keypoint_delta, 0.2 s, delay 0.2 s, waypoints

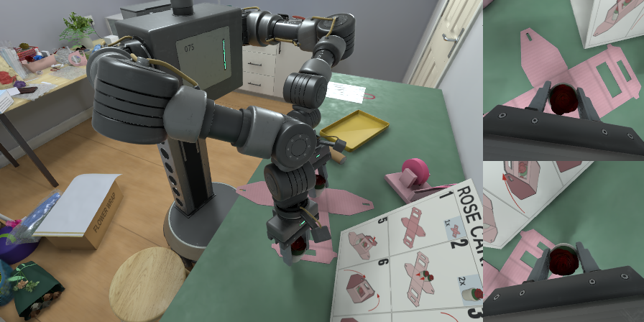R 116 522 269, 16 97 -20, -76 0 -64, 48. L 214 528 464, 29 89 -34, -76 0 -65, 48. Base. Camera 585, -1 67 74, 100 2 0

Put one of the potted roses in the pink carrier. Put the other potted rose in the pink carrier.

R500499501497501495502501502 L500508502503500501496501495
